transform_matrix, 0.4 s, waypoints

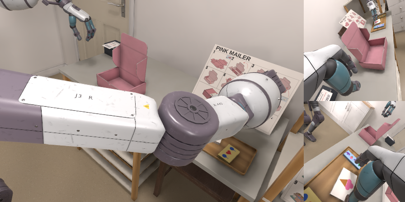R 814 -502 83, 4 1 -100, -17 99 0, 119, tips 22 -14 152, 30 129 154, 6 130 155. L 745 278 224, 4 -6 -100, -59 80 -7, 25, tips 21 -36 153, 30 -81 154, 6 -81 154. Base. Camera 135 -665 641, 64 47 -60, 64 -76 9
right matrix: -0.985 -0.168 0.043 0.814 -0.168 0.986 0.006 -0.502 -0.043 -0.002 -0.999 0.083; gripper: 0.119; thumb: 0.022 -0.014 0.152; index: 0.030 0.129 0.154; middle: 0.006 0.130 0.155
left matrix: -0.807 -0.589 0.043 0.745 -0.591 0.805 -0.057 0.278 -0.001 -0.071 -0.997 0.224; gripper: 0.025; thumb: 0.021 -0.036 0.153; index: 0.030 -0.081 0.154; middle: 0.006 -0.081 0.154
base: 0.000 0.000 0.000

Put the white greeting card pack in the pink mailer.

right matrix: -0.985 -0.168 0.043 0.814 -0.168 0.986 0.006 -0.501 -0.043 -0.002 -0.999 0.025; thumb: 0.022 -0.013 0.152; index: 0.030 0.130 0.154; middle: 0.006 0.131 0.155
left thumb: 0.022 -0.036 0.153; index: 0.030 -0.081 0.155
